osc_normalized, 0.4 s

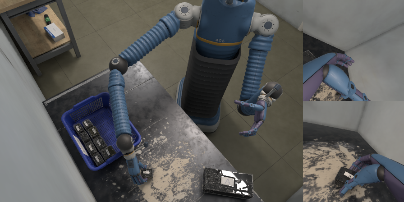R 950 -331 40, -6 44 -90, 99 12 0, 59, tips 15 2 143, 23 75 142, 6 76 142, -10 77 138. L 759 62 471, 41 -90 16, -87 -33 36, 116, tips 15 27 139, 23 -111 142, 6 -111 142, -11 -112 137. Camera 1334 -234 1426, -52 -9 -85, -17 98 0

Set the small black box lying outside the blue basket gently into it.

[0.000, 0.000, 0.275, 0.000, 0.000, 0.000, 0.31, 0.005, 0.039, 0.009, -0.002, -0.028, -0.006, 0.000, -0.021, -0.004, 0.000, 0.000, 0.000, 0.002, -0.001, -0.001, 0.000, 0.000, 0.000, -1.00, 0.000, 0.000, 0.000, 0.000, 0.000, 0.000, 0.000, 0.000, 0.000, 0.000, 0.000, 0.000]
